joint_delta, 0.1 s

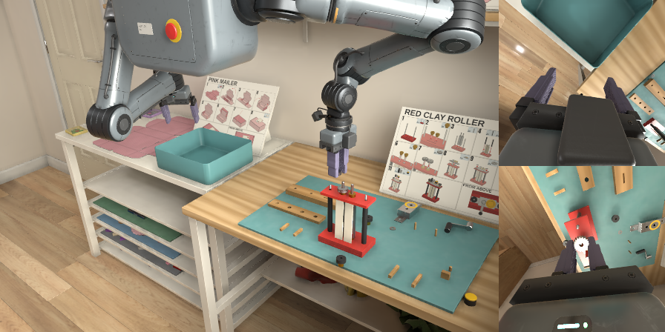R joints 71 56 -114 130 -64 -32 -103, 255 -242 231, 0 1 -100, 99 -15 0, 25. L joints -31 -4 14 137 41 -91 -24, 256 382 267, 24 12 -97, 49 -87 2, 94. Torso joints 724. Base. Camera -712 -811 783, 66 61 -43, 65 -76 -7

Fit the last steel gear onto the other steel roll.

R504577498506523509425475 L499502499500500500502500 B500500500
